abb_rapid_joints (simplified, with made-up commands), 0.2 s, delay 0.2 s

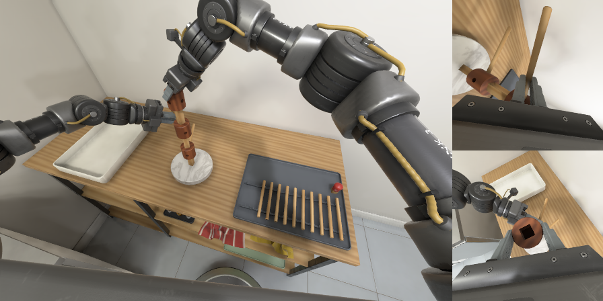R joints 98 -11 -77 59 -64 -3 96, 606 213 419, 27 58 -77, 90 -43 -1, 57. L joints 70 55 -81 90 -27 13 159, 658 253 263, 49 -72 -49, 28 -40 87, 11. Torso joints 856. Base. Camera 126 7 727, 64 6 -77, 9 -100 0
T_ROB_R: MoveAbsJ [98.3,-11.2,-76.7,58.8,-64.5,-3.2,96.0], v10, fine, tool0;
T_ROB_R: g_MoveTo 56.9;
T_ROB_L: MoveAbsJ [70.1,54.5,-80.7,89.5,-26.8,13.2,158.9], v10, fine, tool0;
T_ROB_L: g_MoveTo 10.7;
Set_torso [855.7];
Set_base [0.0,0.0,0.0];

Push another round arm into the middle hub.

T_ROB_R: MoveAbsJ [98.2,-11.5,-77.0,58.2,-64.4,-3.0,95.7], v20, fine, tool0;
T_ROB_R: g_MoveTo 47.0;
T_ROB_L: MoveAbsJ [70.0,54.2,-80.4,88.3,-27.4,15.0,160.0], v30, fine, tool0;
T_ROB_L: g_MoveTo 23.7;
